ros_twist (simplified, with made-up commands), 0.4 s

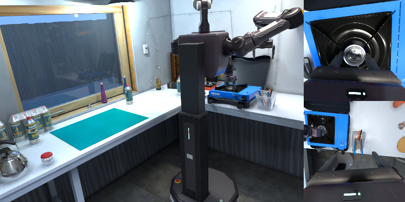R 431 -262 397, 19 3 -98, 15 -99 0, 110. L 544 20 109, 20 -5 -98, -24 -97 1, 67. Base. Camera -1325 -769 678, 70 65 -31, 66 -75 -9

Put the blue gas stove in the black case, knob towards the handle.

right_twist: {linear: {x: 0.000, y: 0.000, z: 0.000}, angular: {x: 0.00, y: 0.00, z: 0.00}}
right_gripper: {position: 0.110}
left_twist: {linear: {x: 0.025, y: 0.001, z: -0.049}, angular: {x: 0.00, y: 0.00, z: 0.00}}
left_gripper: {position: 0.057}
cmd_vel: {linear: {x: 0.000, y: 0.000}, angular: {z: 0.000}}
